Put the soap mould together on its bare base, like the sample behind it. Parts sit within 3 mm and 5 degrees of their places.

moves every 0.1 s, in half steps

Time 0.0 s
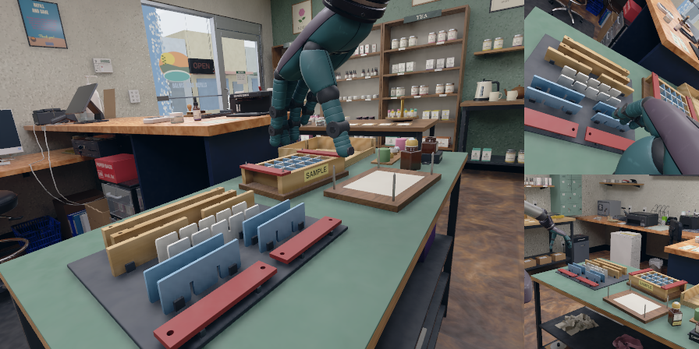C515 R510513333500600500449500586096t515488623i521606624m504606625r487607622l472604602e606430285

R502498500
hold
Ri501500500r500489501l500498501
Ri502500500m501500500r500458494l502476507
Ri502500500m502500500r502437467l506446496
Rm502500500r503449447l507439468
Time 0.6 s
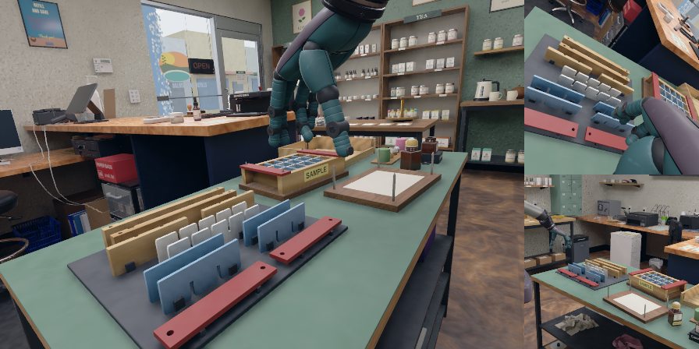C515 R510513333500600500449500586096t515488623i523605624m505606625r488562613l474577609e606431285

Rr502477457l505461455
Rl501489465
Rr500500496l500500486
Rr500500498l501500497
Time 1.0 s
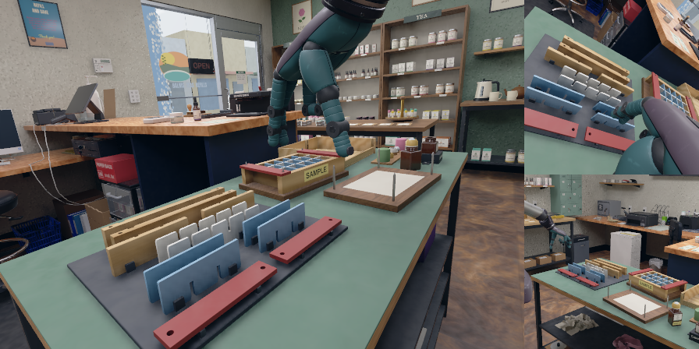C515 R510513333500600500449500586096t515488623i523606624m506606625r490539571l478538563e606431285

Rr500500498l501500498 B504501503
Rr500500498 B514502512
R502500500r500500498 B528505525
Rr500500498l500500498 B541508537
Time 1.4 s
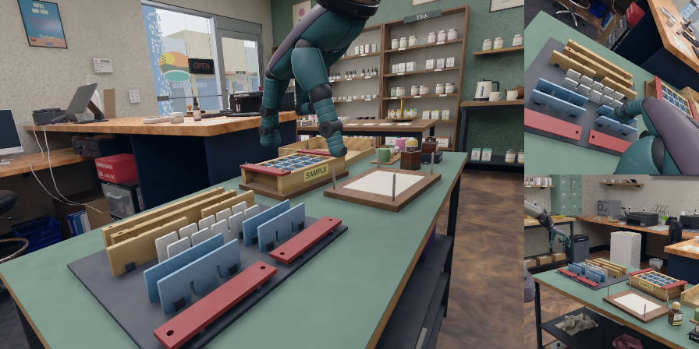C515 R506513331500600500446500584096t515488623i523606624m506606625r490539568l479538562e603431287

B551511546
B558513553
Rr500501499l500501499 B562514557
B563513557
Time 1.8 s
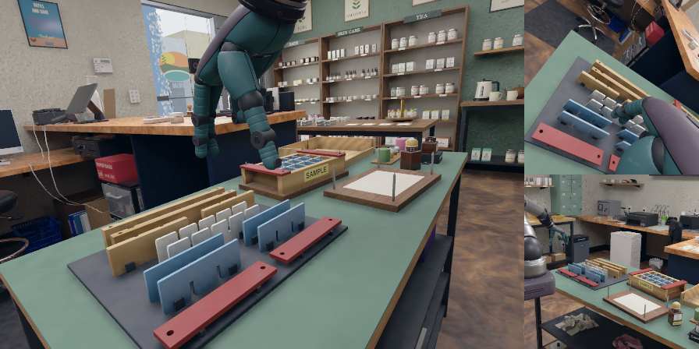C515 R487513324500600500434500575096t515488623i523606624m506606625r490539567l479539560e590431294

B559512554
B552511548
B543509539
B531507529
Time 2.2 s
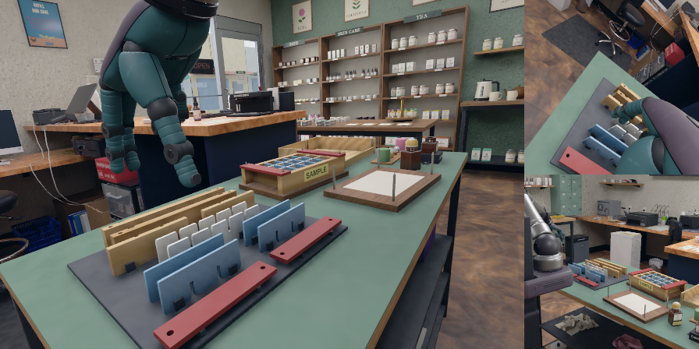C515 R470514314500600500424500565096t515488623i523606624m506606625r490540566l479539559e577431299

B518504517
hold
hold
hold
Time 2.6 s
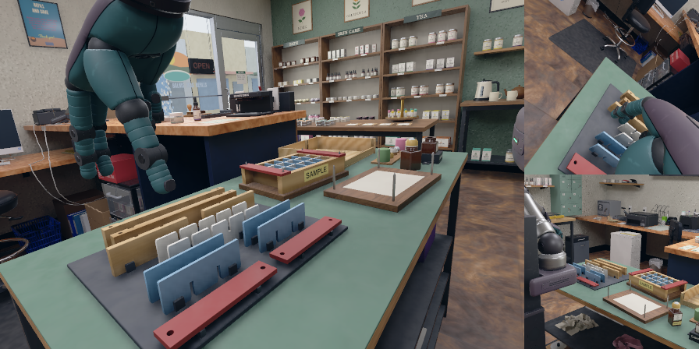C515 R467513311500600500422500563096t515488623i523606624m506606625r490540566l479539559e574430299

hold
hold
hold
hold
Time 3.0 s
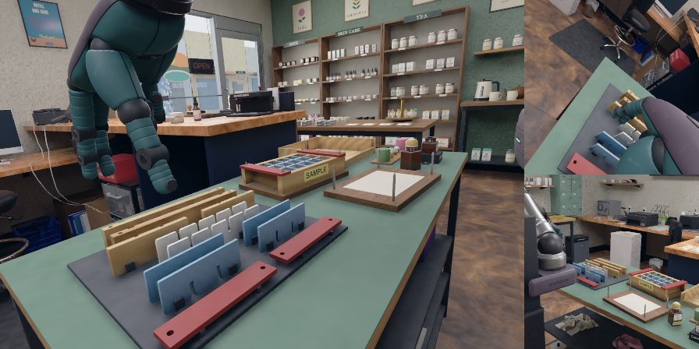C515 R467513311500600500422500563096t515488623i523606624m506606625r490540566l479539559e574431300

hold
R496506528t500510501i500486501m500489500
R487514557498500502500t500512501i500485501m500488500
R478524596497502503500t500513501i501487500m500488500
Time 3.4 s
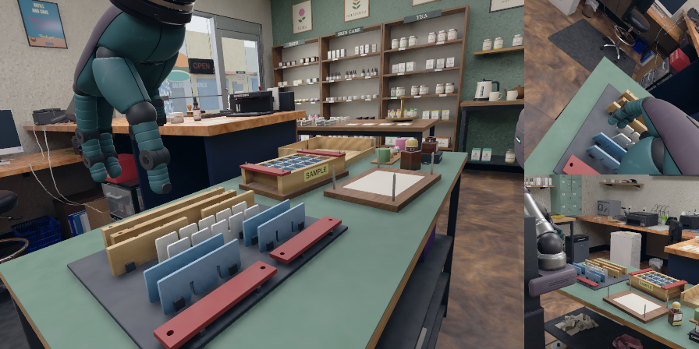C515 R466515316500600500422500563081t515498624i523592625m506596625r490540566l479539559e573430301

R470530622495502503500t500512500i501489500m500488500
R467534636495502503500t500513500i500488500m500488500
R465536644495502503500t500512500i500488500m500488500
R465536644495502505500t500511500i500488500m500488500
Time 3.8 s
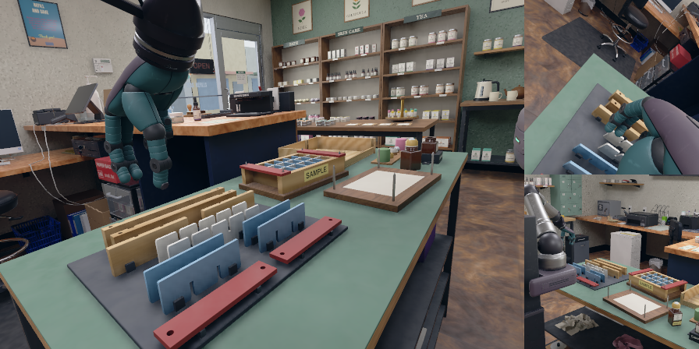C515 R460520337498600497423501564052t515512624i524578625m506581625r490540566l479539559e565430310

R465536644497504505500t500510500i500489500m500488500
R465536644497504505500t500510500i500495500m500489500
R465534644495502505500t500508500i500496500m500495500
R465534646495502505500t500503500m500497500
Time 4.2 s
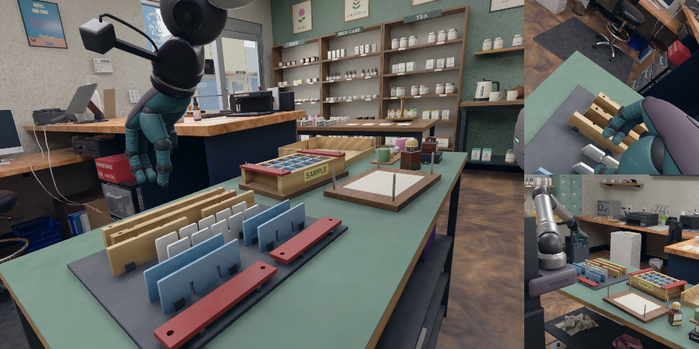C515 R454526359496600495424500565031t515524625i524569626m506570625r490540566l479539559e555432322

R467534646495502505500m500498500
R465536644497502505500t500506499i499496499m500495499r500500498l500500499
R467536644497502505500t500501500i500501500m500499500r500500499l501500500
R467536644497502505500i500501500m500501500r500500501l500500501
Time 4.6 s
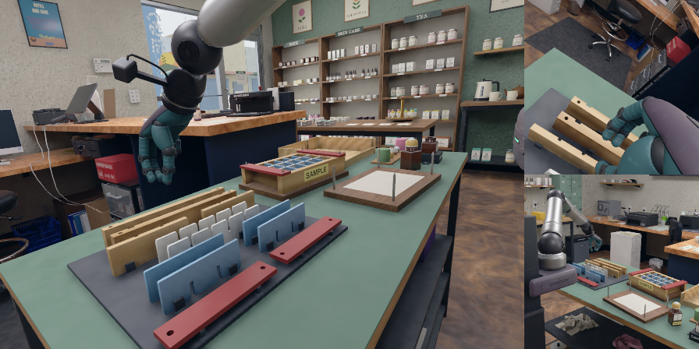C515 R448532382494600493425500566026t515526624i523567625m506567625r490540565l479539559e547437339

R467536644495504505500r500500501l500500501
R466540640495504505500
R468546630
R476556603497502503500
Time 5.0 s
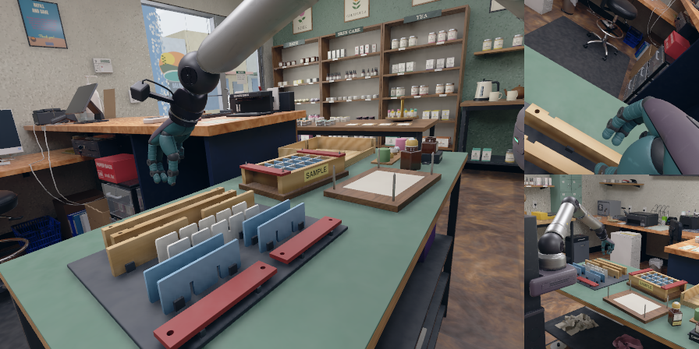C515 R442539404492599490426501567029t515525625i524568625m506569625r490540566l478539560e541445357

R485562573
R493548539
hold
R501510504500500502500
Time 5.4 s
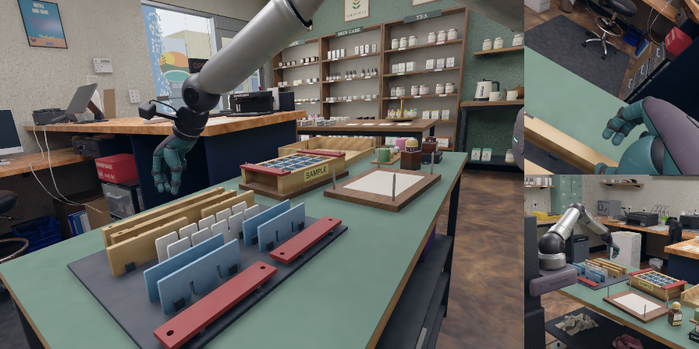C515 R440547410491599490426501567029t515525625i524568625m506569625r490540566l478539560e538454365

hold
R504500501
hold
R504512501
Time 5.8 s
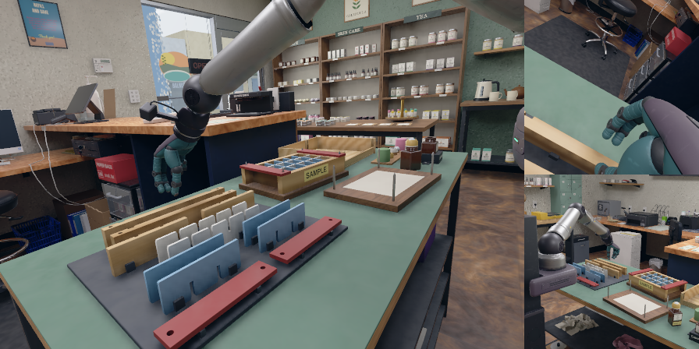C515 R440547411491599490426500567029t515525625i524568625m506569625r490540566l478539560e538454366

R504540501
R504564501
R504574501
R502560500
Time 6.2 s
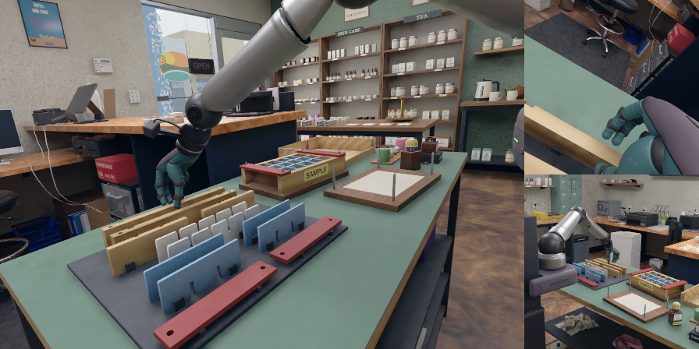C515 R441556411491599490426500567029t515525625i524568625m506569625r490540566l478539560e537459366

R502538498
hold
hold
hold
